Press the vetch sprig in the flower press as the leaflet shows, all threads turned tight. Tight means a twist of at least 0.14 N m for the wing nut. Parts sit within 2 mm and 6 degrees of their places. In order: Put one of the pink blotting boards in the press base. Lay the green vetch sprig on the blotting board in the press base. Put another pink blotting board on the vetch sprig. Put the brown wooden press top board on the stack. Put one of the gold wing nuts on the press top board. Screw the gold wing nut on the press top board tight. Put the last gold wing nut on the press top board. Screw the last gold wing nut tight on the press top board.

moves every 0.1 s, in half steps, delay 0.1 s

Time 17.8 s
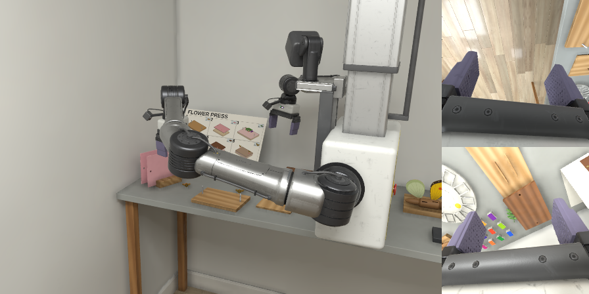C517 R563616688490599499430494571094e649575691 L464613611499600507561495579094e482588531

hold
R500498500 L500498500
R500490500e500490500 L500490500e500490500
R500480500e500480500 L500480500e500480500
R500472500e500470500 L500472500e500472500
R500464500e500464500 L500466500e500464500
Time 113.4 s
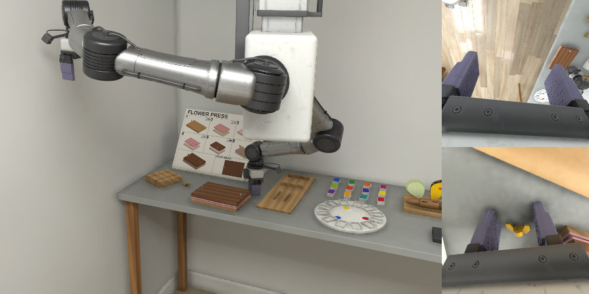C517 R539687700500600500513500401048e601610656 L396550597497600507539495592094e434525524

R500502500500500500496
hold
hold
R500502500500500500496
hold
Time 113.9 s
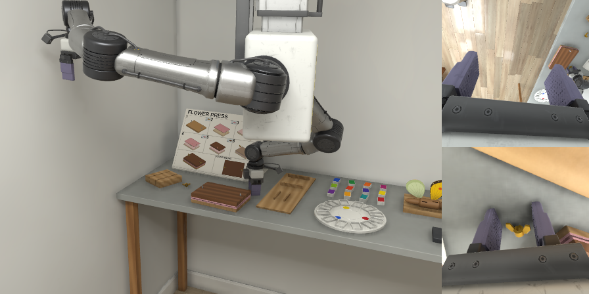C517 R539687700500600500513500401044e601610656 L396550597497600507539495592094e434525524

R501502498500500500496
hold
R500502500500500500496
hold
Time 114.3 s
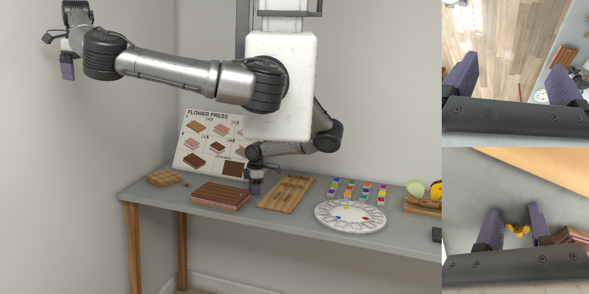C517 R539687700500600500513500401037e601610656 L396550597497600507539495592094e434525524

R500502500500500500496
hold
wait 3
R501484498
R501462498501498498500
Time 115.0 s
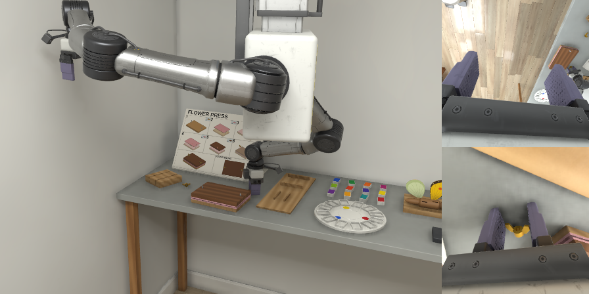C517 R539687699500600500513500401034e601610656 L396550597497600507539495592094e434525524

R503434499505492494500
R503418499512484488500e524470515
R504420495521472479496e520470523
R503432493525464474496
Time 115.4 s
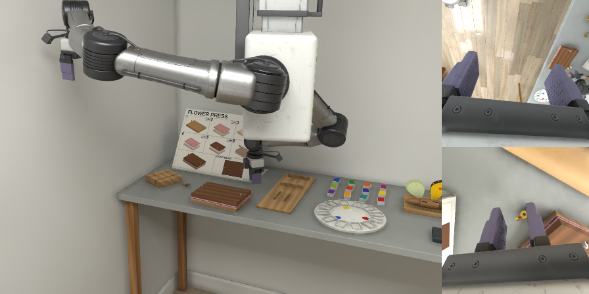C517 R539674699505600505520504402030e605605658 L396550597497600507539495592094e434525524

R502460496517476482500
R500488500
R498500499501498498496
hold
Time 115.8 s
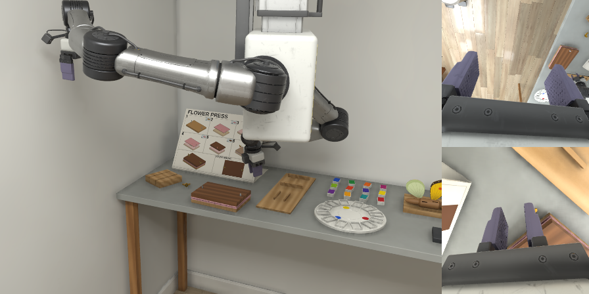C517 R539665698515597519537512408023e607601663 L396550597497600507539495592094e434525524

R500500500500500500496
hold
R500500500500500500530
hold
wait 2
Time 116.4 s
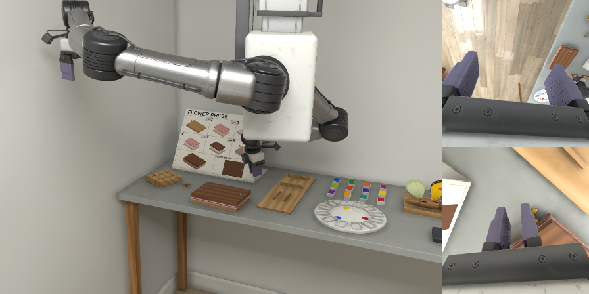C517 R539665698516597519537512408018e607601663 L396550597497600507539495592094e434525524

hold
hold
hold
hold
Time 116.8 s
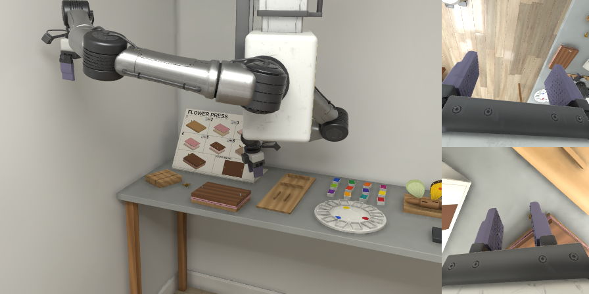C517 R539665698516597519537512408044e607601663 L396550597497600507539495592094e434525524

hold
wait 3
R498502499499512502500
R496504498500522504500
R497506496499530506500
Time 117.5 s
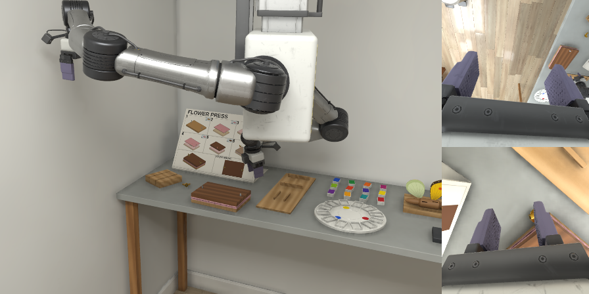C517 R539665698516597519534512407048e607602662 L396550597497600507539495592094e434525524

R497508496499538506500
R495510496498546508500
R494512495498554510500
R494512495498556510500
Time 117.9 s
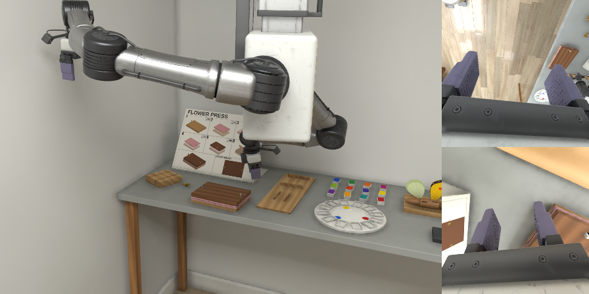C517 R539666698515598515511513401048e604608655 L396550597497600507539495592094e434525524

R493512497498558510500
R493514497499558511500
R494516495499558511500
R494516495498556510500
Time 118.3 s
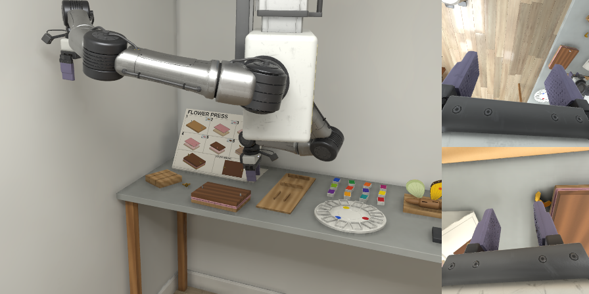C517 R537669697511599506462510408048e597616645 L396550597497600507539495592094e434525524

R493516497498556510500e458532452
R493516497498554508500
R494518495498548508500
R495518497501540507500
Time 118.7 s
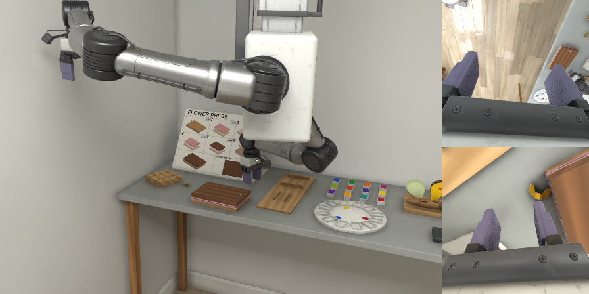C517 R536673695505600501427504432048e589623635 L396550597497600507539495592094e434525524

R494516499499532506500
R496512498498522504500
R497508501501516503500
R500506500
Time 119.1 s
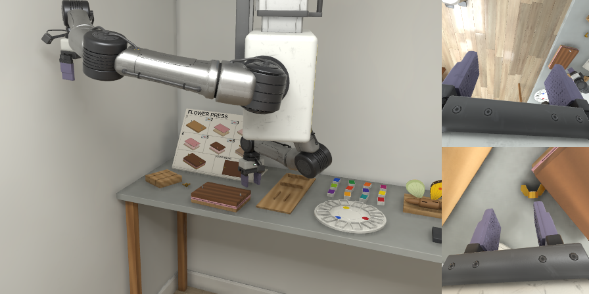C517 R534676695501600499412500452048e583626630 L396550597497600507539495592094e434525524

hold
hold
hold
R503510499500508500500
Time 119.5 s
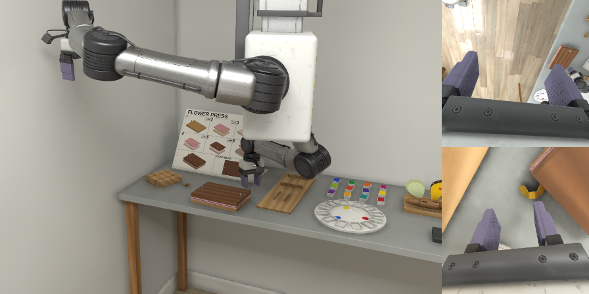C517 R534677695500600500411500455048e582626629 L396550597497600507539495592094e434525524

R505522498500514500500
R504524497
R500518500
R499514502500500500500
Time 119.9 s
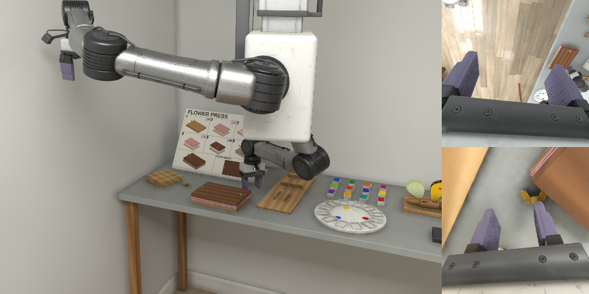C517 R535680695500600500408500461048e581627628 L396550597497600507539495592094e434525524

R499510502
R498506504
R497504507
R496506509
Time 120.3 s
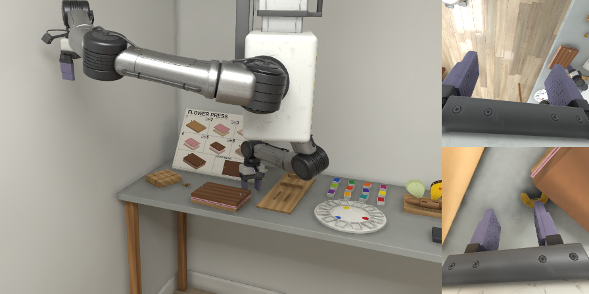C517 R535683695500600500408500461048e580627628 L396550597497600507539495592094e434525524

R497506512
R493502519
R488502525
R486502531
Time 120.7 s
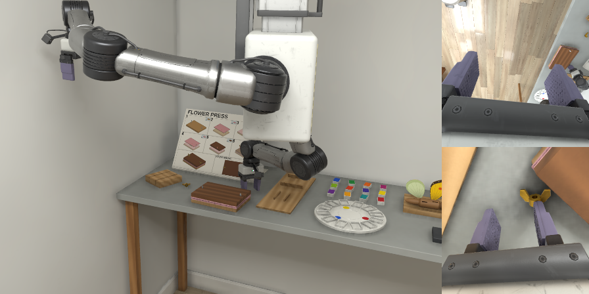C517 R534683698500600500408500461048e579628631 L396550597497600507539495592094e434525524

R486500531
R487500533
R485500533
R486500529
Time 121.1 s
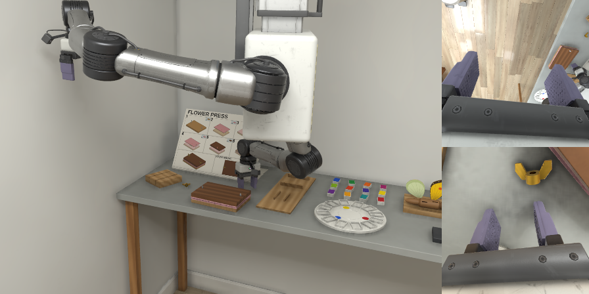C517 R531684705500600500408500461048e576629637 L396550597497600507539495592094e434525524

R489498524
R494498517
R498500510
R498502504
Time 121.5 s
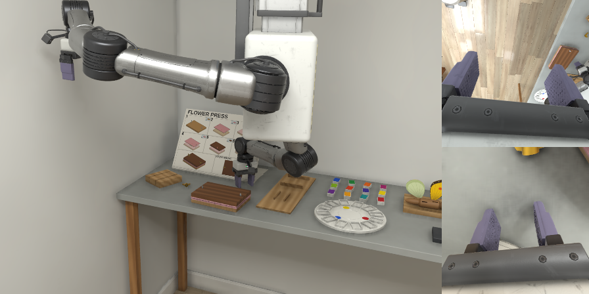C517 R528683710500600500408500461048e574630643 L396550597497600507539495592094e434525524

hold
hold
hold
R502492496500492500480
